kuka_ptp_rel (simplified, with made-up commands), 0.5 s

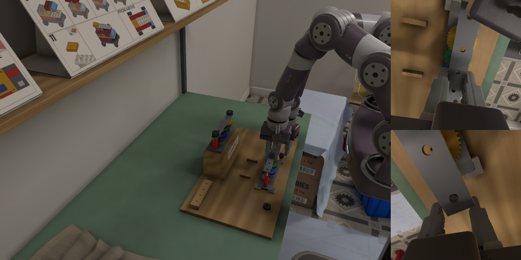R joints -14 25 48 98 0 9 -62, 355 -115 51, 0 0 -100, 97 -24 0, 35. L joints -30 31 27 102 0 20 -58, 371 7 104, 0 0 -100, -100 -2 0, 21. Torso joints 755. Base. Camera 253 937 789, 34 -77 -54, -91 -40 -1

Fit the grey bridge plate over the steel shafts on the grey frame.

R: PTP_REL {A1 0.02, A2 0.01, A3 0.00, A4 -0.02, A5 0.03, A6 0.01, A7 -0.06}
L: PTP_REL {A1 -0.11, A2 1.20, A3 0.48, A4 -0.65, A5 -0.01, A6 -1.03, A7 0.11}
L: GRIP(0.2)
